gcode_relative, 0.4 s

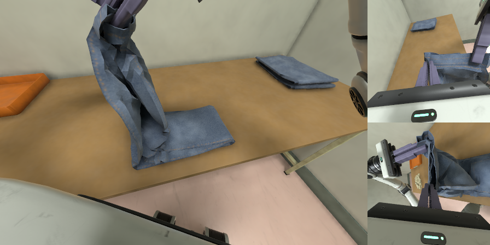R 357 191 1152, -10 80 -60, 7 -59 -80, 5. L 473 269 1152, 52 -59 -62, -80 -59 -10, 7. Base. Head 15 48. Camera 146 20 1184, 65 17 -74, 26 -97 0

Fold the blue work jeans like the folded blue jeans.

T1 G91 G1 X-31.3 Y54.7 Z-11.1 A-1.3 B-0.5 C-2.3 S0.1
T2 G91 G1 X-31.3 Y55.9 Z-11.7 A-2.9 B-1.8 C0.5 S6.0
